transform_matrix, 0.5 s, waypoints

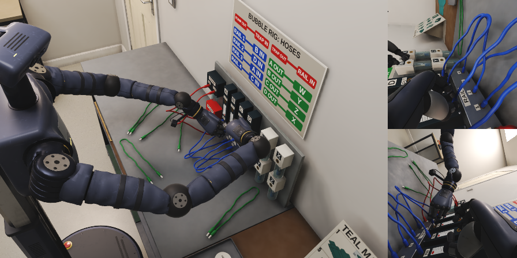R 689 -124 236, 40 46 -79, -32 88 34, 12, tips 17 28 106, 17 66 108, 6 44 74, -10 41 66, -22 39 60. L 710 6 122, 74 0 -68, 0 100 0, 0, tips 15 -37 123, 16 -57 125, 7 -45 63, -10 -43 56, -22 -42 51. Base. Camera 170 -858 1157, 30 64 -71, 90 -43 0
right matrix: -0.857 -0.322 0.403 0.689 -0.117 0.883 0.455 -0.124 -0.502 0.343 -0.794 0.236; gripper: 0.012; thumb: 0.017 0.028 0.106; index: 0.017 0.066 0.108; middle: 0.006 0.044 0.074; ring: -0.010 0.041 0.066; little: -0.022 0.039 0.060
left matrix: -0.677 0.000 0.736 0.710 0.000 1.000 0.000 0.006 -0.736 0.000 -0.677 0.122; gripper: 0.000; thumb: 0.015 -0.037 0.123; index: 0.016 -0.057 0.125; middle: 0.007 -0.045 0.063; ring: -0.010 -0.043 0.056; little: -0.022 -0.042 0.051
base: 0.000 0.000 0.000

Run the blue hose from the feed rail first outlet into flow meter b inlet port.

right index: 0.018 0.066 0.108; little: -0.021 0.039 0.060
left matrix: -0.678 0.000 0.735 0.716 0.000 1.000 0.000 0.006 -0.735 0.000 -0.678 0.122; thumb: 0.017 -0.062 0.113; index: 0.021 -0.032 0.113
